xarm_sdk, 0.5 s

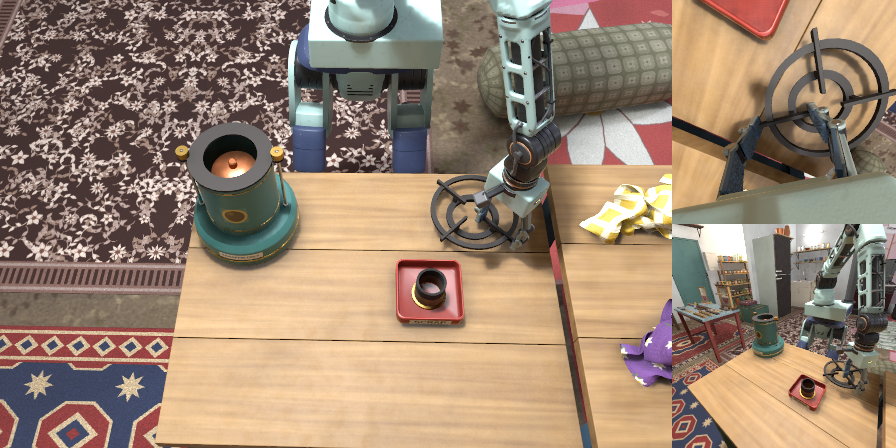R 386 293 40, 0 0 -100, -71 -71 0, 79. Base. Camera 1042 11 1134, -51 -4 -86, -4 100 -3
arm.set_servo_cartesian([385.8, 293.2, 39.9, 179.8, -0.1, -44.9])
arm.set_gripper_position(485)
base.move(0.0, 0.0, 0.0)

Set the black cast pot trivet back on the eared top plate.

arm.set_servo_cartesian([386.9, 269.0, 121.3, 179.8, -0.1, -44.9])
arm.set_gripper_position(428)
base.move(0.0, -0.1, 0.0)
